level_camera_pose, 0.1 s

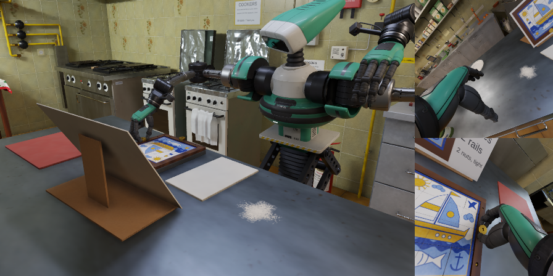R -263 419 1185, -1 100 -2, -84 -2 -54, 17, tips 14 31 124, 24 62 125, 6 65 125, -10 41 57, -21 41 52. L 375 161 727, -11 99 -12, 68 16 72, 96, tips 15 12 123, 21 -106 124, 4 -106 125, -13 -107 122, -28 -104 102. Base. Camera 468, 0 34 94, 100 1 0
R434605546499600498416498446017t500500500i500500500m500500500r500500500l500500500 L594540432489599488568516572096t500500500i500500500m500500500r500500500l500500500 B500500500

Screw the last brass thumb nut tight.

R434605546498600499401498490002t505523492i498489497m499487495r499501500
